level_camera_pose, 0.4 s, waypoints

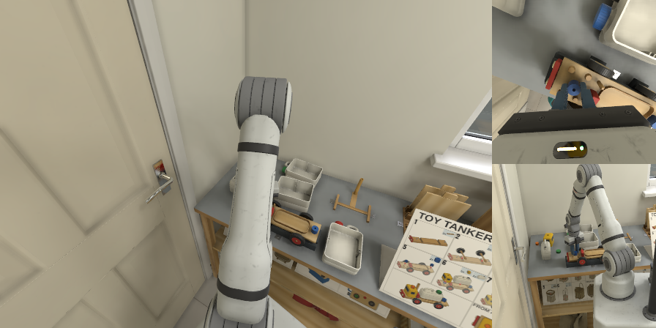R 68 690 579, 0 100 0, 100 0 3, 23. Base. Head -51 39. Camera 1534, 0 63 78, 100 0 0
R517672395500600500600500503023 B500500500 E500500

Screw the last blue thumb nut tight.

R517672395500600500584500554038 E499500
